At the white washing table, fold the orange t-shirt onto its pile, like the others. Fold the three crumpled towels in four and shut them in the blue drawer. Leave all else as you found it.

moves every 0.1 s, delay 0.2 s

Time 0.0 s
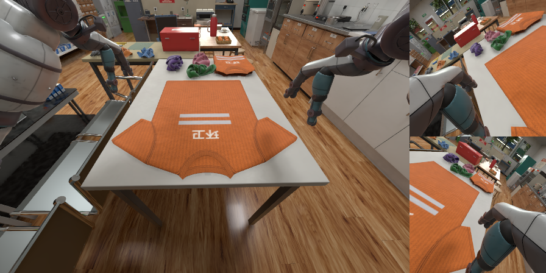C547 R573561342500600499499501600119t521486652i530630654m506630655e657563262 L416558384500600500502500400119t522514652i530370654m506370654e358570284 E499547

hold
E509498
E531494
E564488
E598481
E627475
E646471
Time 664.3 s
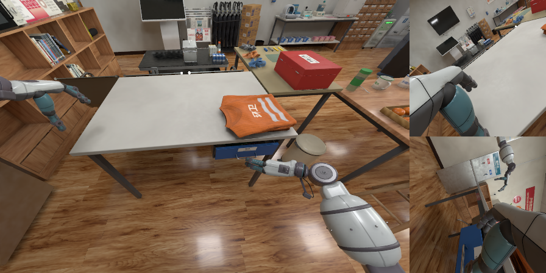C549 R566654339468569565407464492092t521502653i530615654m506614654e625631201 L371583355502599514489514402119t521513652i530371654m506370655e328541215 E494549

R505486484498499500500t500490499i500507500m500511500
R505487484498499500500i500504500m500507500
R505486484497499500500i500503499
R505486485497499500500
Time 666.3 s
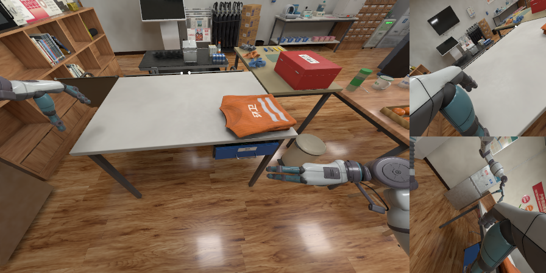C549 R577623309464583541407464491119t521486652i530627654m506630654e644608188 L371583355502599514489514402119t521514652i530372654m506370655e328541215 E494549

hold
hold
R500500500
hold
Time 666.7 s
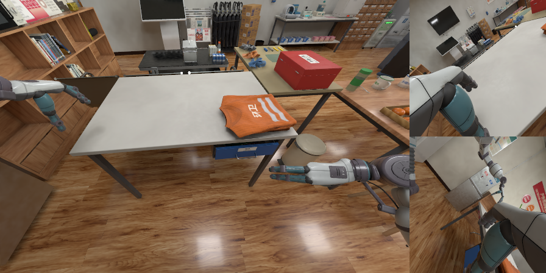C549 R577620308464584540407464491119t521486652i530627654m506630654e645606187 L371583355502599514489514402119t521514652i530372654m506370655e328541215 E494549

hold
hold
hold
hold
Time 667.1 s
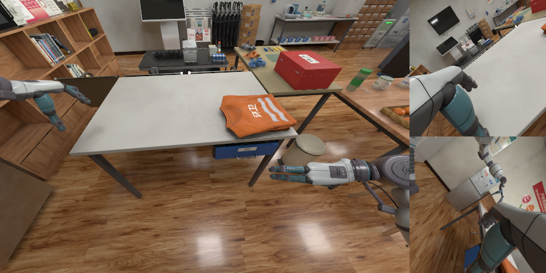C549 R577620308464584540407464491119t521486652i530627654m506630654e645606187 L371583355502599514489514402119t521514652i530372654m506370655e328541215 E494549

hold
hold
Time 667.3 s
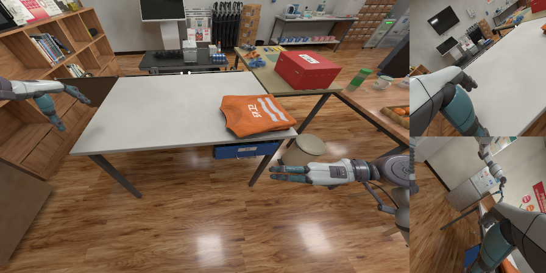C549 R577620308464584540407464491119t521486652i530627654m506630654e645606187 L371583355502599514489514402119t521514652i530372654m506370655e328541215 E494549

hold
hold
hold
hold
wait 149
done
